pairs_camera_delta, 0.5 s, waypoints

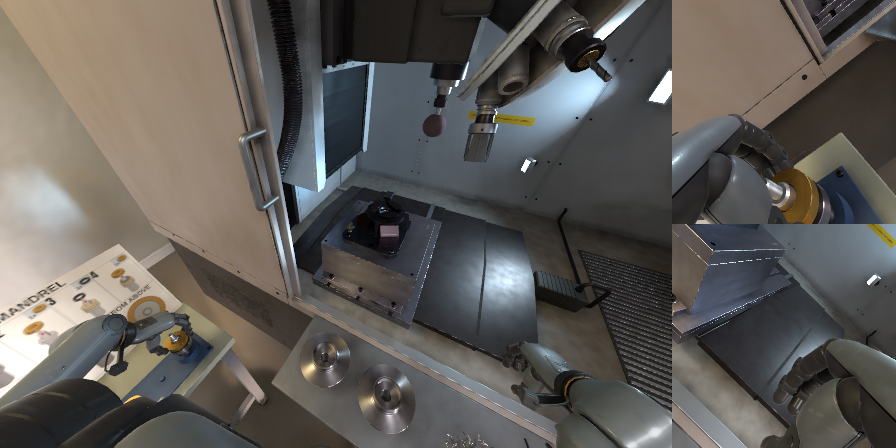R 383 325 479, 1 76 65, 34 -61 71, 30, tips 17 23 124, 26 70 125, 6 70 124, -15 71 121. L -476 343 664, 0 76 65, -46 57 -68, 47, tips 17 -14 123, 26 -77 125, 6 -78 124, -14 -43 56. Base. Head 20 40. Camera 795, 0 -77 -64

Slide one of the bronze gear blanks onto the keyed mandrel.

R: position x=+0 y=+0 z=+0 thumb thumb_x=+0 thumb_y=+1 thumb_z=+0 index index_x=+0 index_y=+0 index_z=+0 middle middle_x=+0 middle_y=+0 middle_z=+0 ring ring_x=+0 ring_y=+0 ring_z=+0 | L: position x=+1 y=+9 z=+9 rotation rx=+0.0 ry=-0.1 rz=+0.1 grip=-2 thumb thumb_x=+0 thumb_y=+1 thumb_z=+0 index index_x=+0 index_y=+0 index_z=+0 middle middle_x=+0 middle_y=+0 middle_z=+0 ring ring_x=+0 ring_y=+0 ring_z=+0 | base forward=+0 left=+0 turn_left=+0.0 | head pan=-0.1 tilt=-0.1
